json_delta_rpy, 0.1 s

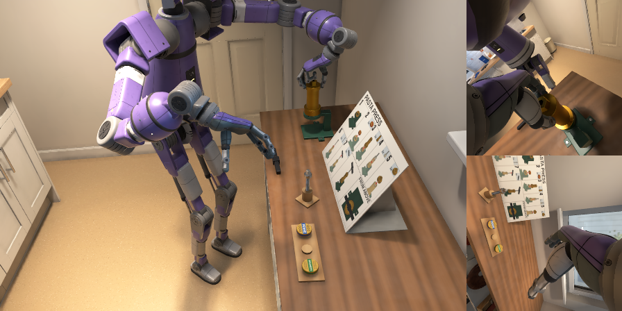R 537 -369 371, 57 -40 -72, 57 82 0, 96, tips 15 -12 123, 21 106 124, 4 106 125, -13 107 122. L 400 297 228, -1 -1 -100, 93 37 -1, 50, tips 16 -13 124, 24 -78 125, 6 -79 125, -10 -42 56. Base. Camera 1013 -1019 1014, -49 62 -61, 82 56 -9

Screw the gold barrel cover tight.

{"left": {"grip": 0.37, "thumb": {"thumb_x": -1.5, "thumb_y": 13.2, "thumb_z": 4.9}, "index": {"index_x": -0.1, "index_y": -6.4, "index_z": 2.0}, "middle": {"middle_x": -0.1, "middle_y": -6.2, "middle_z": 2.8}}}
